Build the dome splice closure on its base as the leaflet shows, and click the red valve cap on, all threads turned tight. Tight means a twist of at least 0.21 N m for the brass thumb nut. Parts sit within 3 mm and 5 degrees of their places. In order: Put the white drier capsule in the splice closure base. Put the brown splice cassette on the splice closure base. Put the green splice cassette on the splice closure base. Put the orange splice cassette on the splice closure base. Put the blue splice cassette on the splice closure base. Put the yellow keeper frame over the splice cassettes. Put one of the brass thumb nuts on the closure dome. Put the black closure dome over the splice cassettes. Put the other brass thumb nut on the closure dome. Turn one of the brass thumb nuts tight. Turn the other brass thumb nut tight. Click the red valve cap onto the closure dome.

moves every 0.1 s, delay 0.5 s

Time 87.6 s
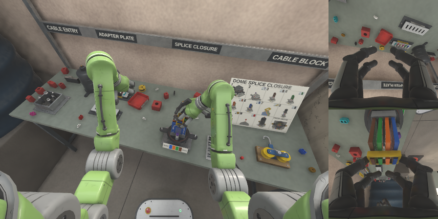C553 R519641347448584515474501403064t519462647i518542647m482512642r482488642e551623268 L454616367500587550400500500029t518523647i518478646m482478646r482522646e453617283 E500552

R500501499t499500500i500499500m500496499r500505499
Rt500499500i500501500m500497499r500503499
R500500499t500499500i500501500m500500499r500500499
R500499499t500498500i500502500m500502500r500498500
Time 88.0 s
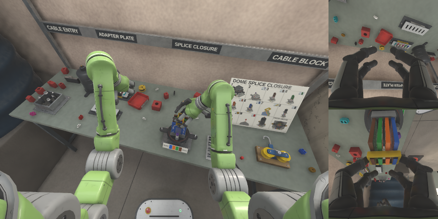C553 R519641347448584515474501403065t518462647i518543647m482522645r482478645e551623268 L454616367500587550400500500029t518523647i518478646m482478646r482522646e453617283 E500552

Rt500497500i500503500m500503500r500497500
R500498499t500492500i500508500m500514502r500486502
R500497499t500488500i500513500m500526502r500474502
R500496498t501491500i500510500m500524502r500476502
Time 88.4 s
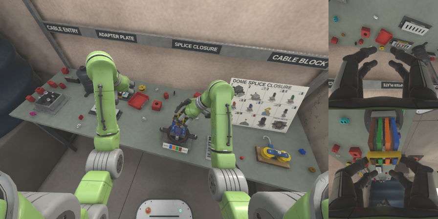C553 R519642347448584515474501403068t518460647i518545647m482521645r482479644e551623269 L454616367500587550400500500029t518523647i518478646m482478646r482522646e453617283 E500552

R500496498t501497499i500504499m500516500r500484500
R500492499i500499500m500507500r500493500
R500485499t500502500i500497500
R509482500t500501500i500496500m500502500
R526483501500501500500i500495500
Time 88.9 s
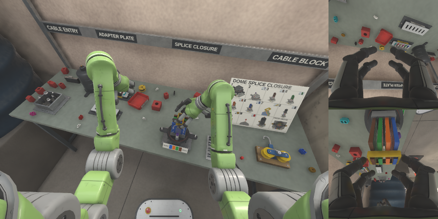C553 R519641347448584515474501403083t518452647i518552647m482533646r482467646e551623269 L454616367500587550400500500029t518523647i518478646m482478646r482522646e453617283 E500552

R541487503500502500500
R551494504500503500500
R555498504500503500500
R556499504500503499500
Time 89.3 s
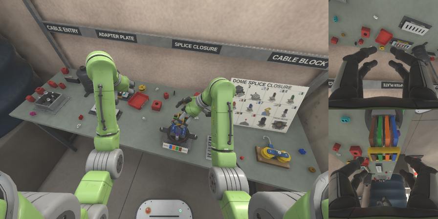C553 R519638347448584516474502403090t519449646i518555647m482549647r482451647e551621269 L454616367500587550400500500029t518523647i518478646m482478646r482522646e453617283 E500552

R556499504500503499500
R556500503500504499500
R555500501500505499500
R555499498500505499500
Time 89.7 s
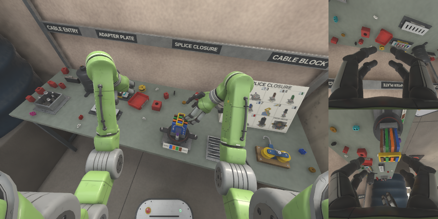C553 R534632349448584517471501404085t519450647i518551647m482550647r482451647e555616271 L454616367500587550400500500029t518523647i518478646m482478646r482522646e453617283 E500552

R555499494500507499500
R555499490500509498500
R554499487500510498500
R553499484500511498500
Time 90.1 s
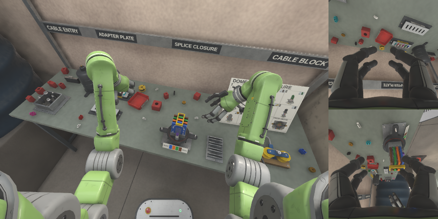C553 R558632351449584519467501406084t519450647i518551647m482550647r482451647e563611274 L454616367500587550400500500029t518523647i518478646m482478646r482522646e452617283 E500552

R552499483500513498500
R552499483500514498500
R552499484500515498500
R553499484500517498500
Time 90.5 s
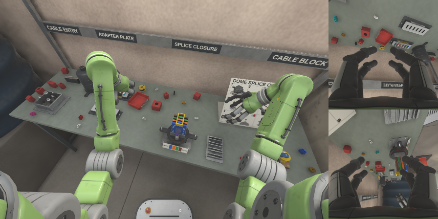C553 R582633349452584524458501409084t519450647i518551647m482550647r482451647e572608274 L454616367500587550400500500029t518523647i518478646m482478646r482522646e452617283 E500552

R552499483500519498500
R551500482500521498500
R550502481501523498500
R549506480502526498500
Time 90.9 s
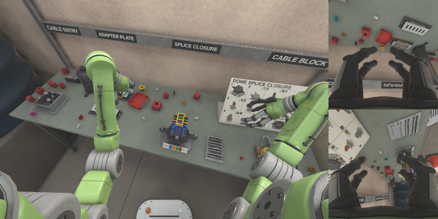C553 R605633343458585532442502418084t519450647i518551647m482550647r482451647e580606272 L454616367500587550400500500029t518523647i518478646m482478646r482522646e452617283 E500552

R547511478503530498500
R544516476504533498500
R540521475504534498500
R536524475504535498500
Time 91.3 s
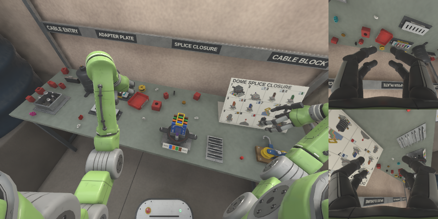C553 R628633337469586541423503437084t519450647i518551647m482550647r482451647e588608269 L454616367500587550400500500029t518523647i518478646m482478646r482522646e452617283 E500552

R534525476505536498500
R533525476505536498500
R533526476505536498500
R533526476505536498500
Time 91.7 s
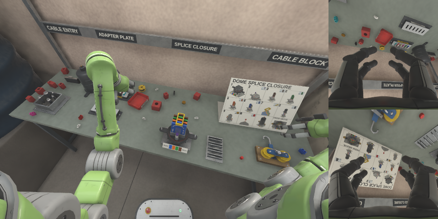C553 R649637328491584553404506474084t519450647i518550647m482550647r482451647e591615263 L453616367500587550400500500029t518523647i518478646m482478646r482522646e452617283 E500552

R533526477506536498500
R533526477505536498500
R533525477505536498500
R533525478505536498500
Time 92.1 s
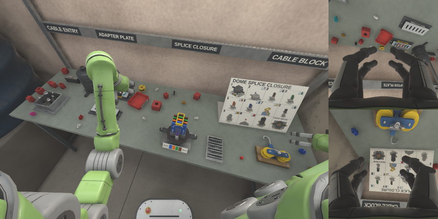C553 R666648318520581555403507525084t519450647i518550647m482550647r482451647e586625256 L453616367500587550400500500029t518523647i518478646m482478646r482522646e452617283 E500552

R530523480505532498500
R524518485504526498500
R515511490502517499500
R505504496501508499500
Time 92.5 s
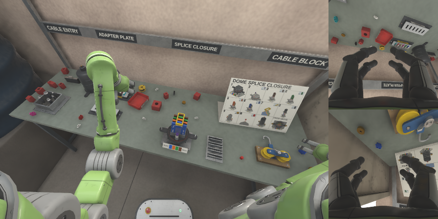C553 R681659308548577543429505570084t519450647i518550647m482550647r482451647e582630254 L454616367500587550400500500029t518523647i518478646m482478646r482522646e452617283 E500552

hold
hold
hold
hold
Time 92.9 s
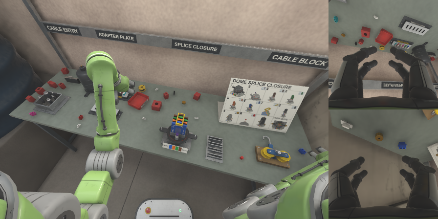C553 R695669299564574522467500594084t519450647i518550647m482550647r482451647e584631256 L454616367500587550400500500029t518523647i518478646m482478646r482522646e452617283 E500552

hold
R499500500
hold
hold
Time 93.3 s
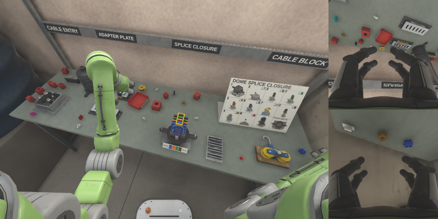C553 R697670298566573518473500596084t519450647i518550647m482550647r482451647e585631256 L453616367499587550400500500029t518523647i518478646m482478646r482522646e452617283 E500552

hold
Rt500505500i500495500m500495500r500505500
Rt500510500i500489500m500489500r500510500
Rt500511500i500488500m500488500r500511500
Rt500508500i500488500m500488500r500512500
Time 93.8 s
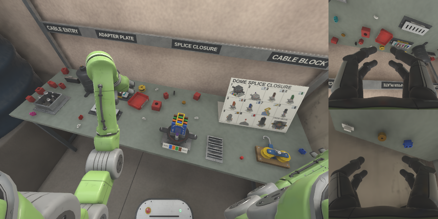C553 R697670298566573518473500596084t519450647i518550647m482550647r482451647e584631256 L453616367499587550400500500029t518523647i518478646m482478646r482522646e452617283 E500552

Rt500506500i500488500m500488500r500512500
Rt500509500i500490500m500494500r500510500
Rt500505500i500495500m500495500r500505500
Rt500505500i500496500m500496500r500503500
Ri500495499m500495499r500505499
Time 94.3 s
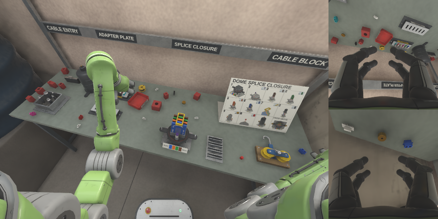C553 R697670298566573518473500596064t519460647i518540647m482540647r482460647e584631256 L453616367499587550400500500029t518523647i518478646m482478646r482522646e452617283 E500552

Rt500510498i500484496m500485496r500516496
Rt500502499i500498499m500497499r500503499
Rt500501500i500504501m500502501r500496501
R501504499t500497501i500508502m500507502r500492502
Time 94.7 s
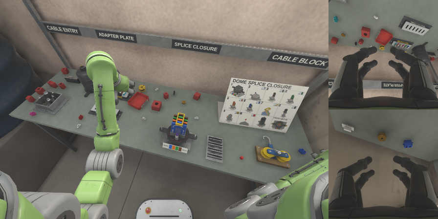C553 R697670298566573518473500596047t519468647i518530647m482532647r482470647e584631256 L453616367499587550400500500029t518523647i518478646m482478646r482522646e452617283 E500552

R505515500
R510527501
R514537502
R513538502
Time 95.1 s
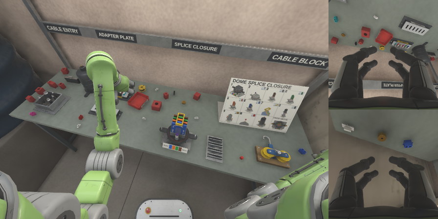C553 R697670298566573518473500596032t519473646i518522645m482523645r482478645e584631256 L453616367499587550400500500029t518523647i518478646m482478646r482522646e452617283 E500552

R507530501
R502519499
R499512499
R498506499
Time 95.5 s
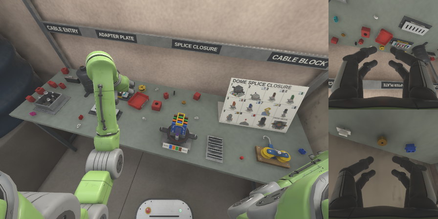C553 R700679299566573518473500596041t519471646i518528647m482528647r482472647e587631257 L454616367500587550400500500029t518523647i518478646m482478646r482522646e452617283 E500552

hold
hold
hold
hold
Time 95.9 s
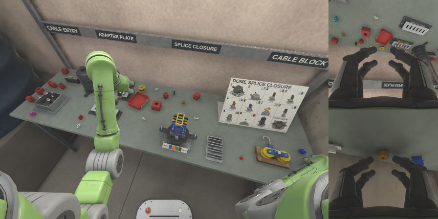C553 R703691299566573518473500596041t519471646i518528647m482528647r482472647e591631259 L453616367499587550400500500029t518523647i518478646m482478646r482522646e452617283 E500552

hold
hold
R499498499
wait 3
R500498499t500505500i500495500m500495500r500505500
R500497498
R499498498t500505500i500495500m500495500r500505500
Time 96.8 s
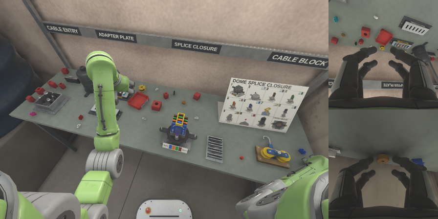C553 R703692299566573518473500596041t519471646i518528647m482528647r482472647e591631259 L453616367499587550400500500029t518523647i518478646m482478646r482522646e452617283 E500552

R499500498t500505500i500495500m500495500r500505500
R499501498t500505500i500495500m500495500r500505500
Rt500505500i500495500m500495500r500505500
Rt500505500i500498500m500495500r500505500
Rt500499500i500501500m500495500r500505500
Rm500495500r500505500
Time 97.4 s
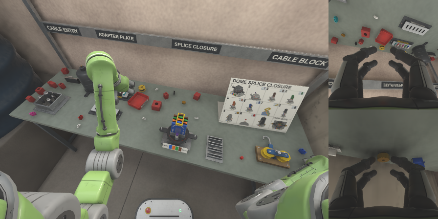C553 R703692299566573518473500596032t519476646i518524647m482524647r482476647e591631259 L453616367499587550400500500029t518523647i518478646m482478646r482522646e452617283 E500552

Ri500499500m500495500r500505500
Rm500495500r500505500
Rm500495500r500505500
Rm500495500r500505500
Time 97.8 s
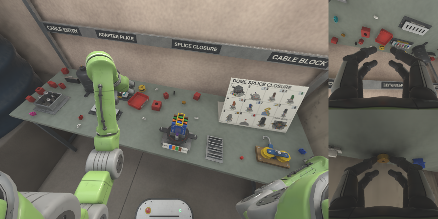C553 R703692299566573518473500596025t519480647i518521647m482519647r482482647e591631259 L453616367499587550400500500029t518523647i518478646m482478646r482522646e452617283 E500552

Rm500495500r500506500
Rm500495500r500506500
Rt500502499i500497499m500499499r500502499
Rt500512496i500483494m500486493r500514492
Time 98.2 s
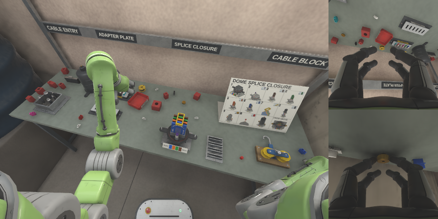C553 R703692299566573518473500596027t519479647i518522647m482513647r482487647e591631259 L453616367499587550400500500029t518523647i518478646m482478646r482522646e452617283 E500552

R499498499t500521491i500470486m500473483r500527483
R499496499t500523490i500467484m500470481r500529481
R499491499i500468484r500529481
R497478500t500522490i500468484m500471481
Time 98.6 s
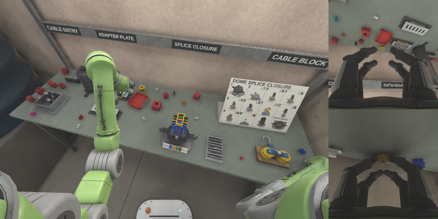C553 R703692299566573518473500596027t519479647i518521647m482508647r482493647e591631259 L453616367499587550400500500029t518523647i518478646m482478646r482522646e452617283 E500552

R493466502500499500500t500523490m500470481r500530481
R480462509500495500500t500524489i500466482m500469479r500531479
R466465516500491500500t500525488i500465481m500468478r500532478
R458468520500489500500
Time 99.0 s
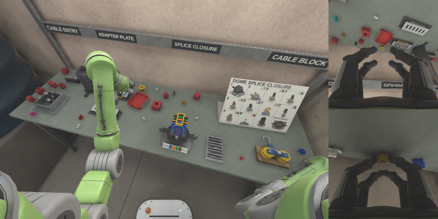C553 R703692299566573518473500596020t519482646i518518646m482506645r482496645e591631258 L453616367499587550400500500029t518523647i518478646m482478646r482522646e452617283 E500552

R456469521500488500500
R456470521500488500500
R460472519500489500500
R474482512500493501500
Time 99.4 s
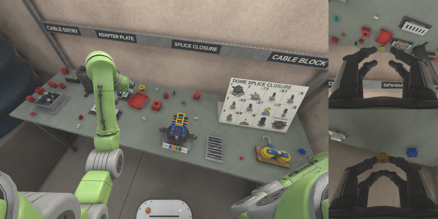C553 R699680301565573520471500596020t519482646i518518646m482505645r482496645e587631257 L453616367499587550400499500029t518523647i518478646m482478646r482522646e452617283 E500552

R490493505
hold
hold
hold
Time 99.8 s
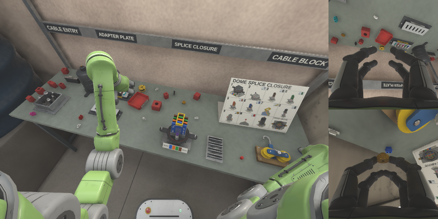C553 R682667309562573530456500590020t519482646i518518646m482505645r482496645e576634255 L454616367499587550400500500029t518523647i518478646m482478646r482522646e452617283 E500552

hold
R481487508500495499500
R463476517500490499500
R454471521501488500500
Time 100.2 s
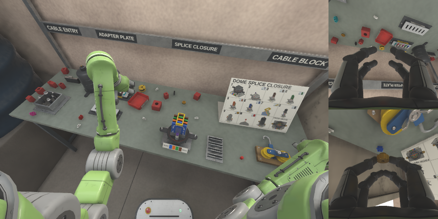C553 R675663313559573534450500587020t519482646i518518646m482505645r482496645e573634255 L454616367500587550400500500029t518523647i518478646m482478646r482522646e452617283 E500552

R453473522501488501500
R453476522500489500500
R453478523500489500500
R453480524500488501500
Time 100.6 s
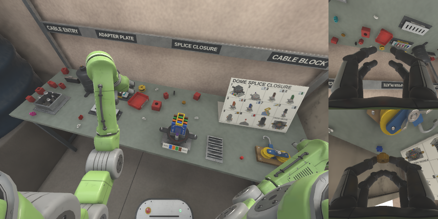C553 R672662314558573535448500586020t519482646i518518646m482505645r482496645e571634254 L453616367499587550400500500029t518523647i518478646m482478646r482522646e452617283 E500552

R452481524500487501500
R451483523500488500500
R450483524500488500500
R450483524501488501500
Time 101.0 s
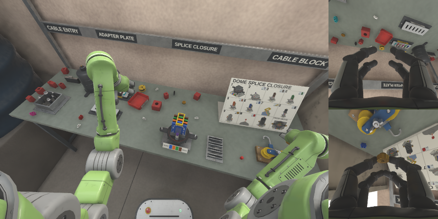C553 R653651324552573544435500576020t519482646i518518646m482505645r482496645e564633252 L454616367499587550400500500029t518523647i518478646m482478646r482522646e453617283 E500552

R451483524501488501500e496498503
R451484524500488501500e498498505
R452484524500488500500e498497508
R452484524500488500500
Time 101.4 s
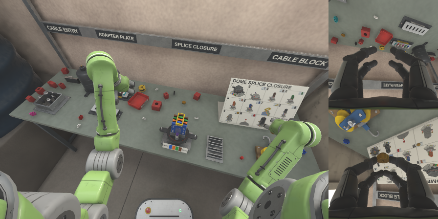C553 R633643334544573552423501564020t519482646i518518646m482505645r482496645e559632251 L454616367499587550400500500029t518523647i518478646m482478646r482522646e452617283 E500552

R451484524500488501500
R451482524500488501500
R451483524500488501500
R452483523500488501500
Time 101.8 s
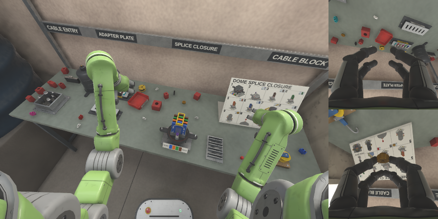C553 R613636345535573559414500550020t519482646i518518646m482505645r482496645e556630252 L454616367499587550400500500029t518523647i518478646m482478646r482522646e453617283 E500552

R452484523500488500500
R452483523501488500500
R453483524501488501500
R453483523500488501500
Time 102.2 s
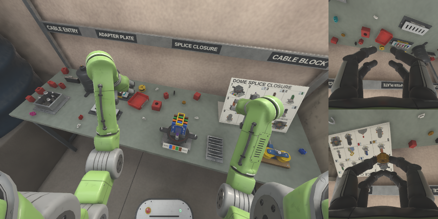C553 R592630355524573564406501535020t519482646i518518646m482505645r482496645e555628256 L454616367499587550400500500029t518523647i518478646m482478646r482522646e453617283 E500552

R454484522500489500500
R461486519501491500500
R471489514501493501500
R484494506500495501500
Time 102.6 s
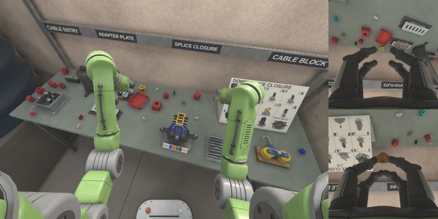C553 R571623366513573567402501519020t519482646i518518646m482505645r482496645e554624264 L454616367499587550400500500029t518523647i518478646m482478646r482522646e453617283 E500552

R495497501500498500500
hold
hold
hold
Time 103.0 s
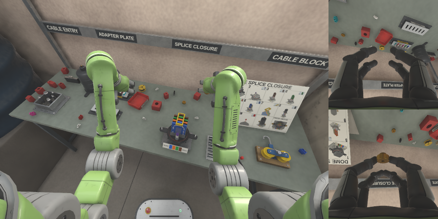C553 R552617376503573568400501504020t519482646i518518646m482505645r482496645e550619273 L454616367499587550400500500029t518523647i518478646m482478646r482522646e453617283 E500552

hold
R501500499
hold
hold
